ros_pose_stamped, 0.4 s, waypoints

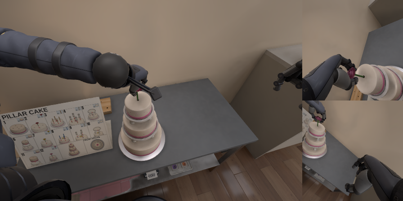R 449 -261 490, -1 0 -100, 82 57 0, 35, tips 14 12 124, 14 81 125, 6 44 74, -10 40 66, -21 39 59. L 461 164 389, 16 20 -97, -97 22 -12, 14, tips 15 -30 124, 24 -62 125, 7 -57 125, -10 -41 63, -21 -39 56. Base. Head 15 49. Camera 125 20 745, 64 17 -75, 26 -97 0
right_pose: {position: {x: 0.4489, y: -0.2608, z: 0.4899}, orientation: {x: -0.461, y: -0.887, z: 0.000, w: 0.003}}
right_gripper: {position: 0.0350}
right_thumb: {thumb_x: 0.0143, thumb_y: 0.0123, thumb_z: 0.1239}
right_index: {index_x: 0.0145, index_y: 0.0810, index_z: 0.1251}
right_middle: {middle_x: 0.0063, middle_y: 0.0435, middle_z: 0.0742}
right_ring: {ring_x: -0.0096, ring_y: 0.0404, ring_z: 0.0661}
right_little: {little_x: -0.0210, little_y: 0.0391, little_z: 0.0593}
left_pose: {position: {x: 0.4614, y: 0.1644, z: 0.3891}, orientation: {x: -0.626, y: 0.769, z: 0.028, w: 0.127}}
left_gripper: {position: 0.0145}
left_thumb: {thumb_x: 0.0153, thumb_y: -0.0302, thumb_z: 0.1237}
left_index: {index_x: 0.0239, index_y: -0.0619, index_z: 0.1255}
left_middle: {middle_x: 0.0067, middle_y: -0.0574, middle_z: 0.1247}
left_ring: {ring_x: -0.0097, ring_y: -0.0410, ring_z: 0.0625}
left_little: {little_x: -0.0215, little_y: -0.0394, little_z: 0.0564}
base: {forward: 0.0000, left: 0.0000, turn_left: 0.000}
head: {pan: 0.261, tilt: 0.854}

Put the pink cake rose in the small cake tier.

right_pose: {position: {x: 0.4492, y: -0.2609, z: 0.4901}, orientation: {x: -0.461, y: -0.887, z: 0.000, w: 0.003}}
right_gripper: {position: 0.0351}
right_thumb: {thumb_x: 0.0142, thumb_y: 0.0122, thumb_z: 0.1239}
right_index: {index_x: 0.0143, index_y: 0.0811, index_z: 0.1250}
right_middle: {middle_x: 0.0063, middle_y: 0.0435, middle_z: 0.0736}
right_ring: {ring_x: -0.0096, ring_y: 0.0404, ring_z: 0.0662}
right_little: {little_x: -0.0208, little_y: 0.0391, little_z: 0.0594}
left_pose: {position: {x: 0.4612, y: 0.1640, z: 0.3778}, orientation: {x: -0.626, y: 0.769, z: 0.028, w: 0.127}}
left_gripper: {position: 0.0123}
left_thumb: {thumb_x: 0.0148, thumb_y: -0.0314, thumb_z: 0.1236}
left_index: {index_x: 0.0238, index_y: -0.0615, index_z: 0.1254}
left_middle: {middle_x: 0.0066, middle_y: -0.0562, middle_z: 0.1242}
left_ring: {ring_x: -0.0098, ring_y: -0.0402, ring_z: 0.0633}
left_little: {little_x: -0.0212, little_y: -0.0394, little_z: 0.0562}
